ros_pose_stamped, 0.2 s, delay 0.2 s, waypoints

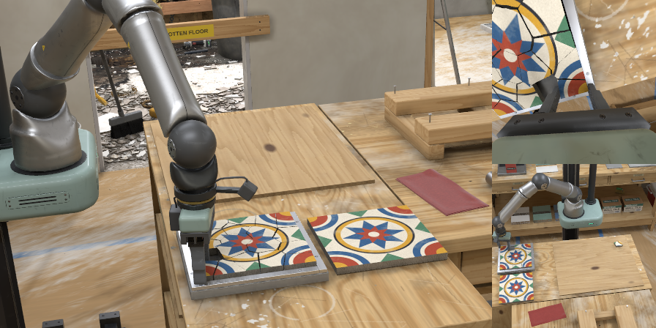R 310 -512 38, 0 0 -100, -22 -98 0, 54. Base. Camera 200 -1729 723, 15 91 -38, 98 -18 -5
pose: {position: {x: 0.3098, y: -0.5125, z: 0.0380}, orientation: {x: 0.994, y: -0.112, z: -0.002, w: 0.001}}
gripper: {position: 0.0543}
base: {forward: 0.0000, left: 0.0000, turn_left: 0.000}

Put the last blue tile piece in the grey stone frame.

pose: {position: {x: 0.3097, y: -0.5124, z: 0.0383}, orientation: {x: 0.994, y: -0.113, z: -0.002, w: 0.001}}
gripper: {position: 0.0593}
base: {forward: 0.0000, left: -0.0011, turn_left: 0.000}
